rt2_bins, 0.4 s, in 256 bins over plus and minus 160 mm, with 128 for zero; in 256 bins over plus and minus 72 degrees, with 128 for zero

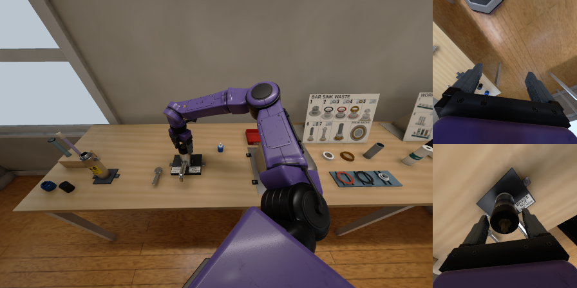R 561 -302 135, 0 0 -100, -97 -24 0, 72. L 476 343 400, 0 0 -100, 0 100 0, 94. Base. Head -46 45. Camera 106 -59 665, 48 -51 -71, -73 -69 0

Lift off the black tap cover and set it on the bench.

0 128 128 128 128 128 128 135 128 128 128 128 128 128 0 128 128 128 128 128
